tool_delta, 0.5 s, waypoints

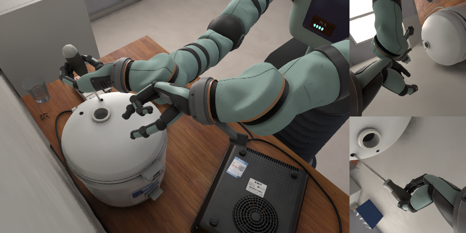R -202 385 420, -61 6 79, -77 16 -61, 23, tips 12 20 105, 20 56 105, 6 56 105. L -65 352 246, -81 47 -36, 41 0 -91, 15, tips 13 -20 104, 13 -59 105, 5 -37 62. Camera 778, 1 80 59, 100 -1 0

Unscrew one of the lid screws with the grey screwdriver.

R505501501499501500486t503515496i499494498m499493497 L500499500500500500501t500501500i500500500m500501500
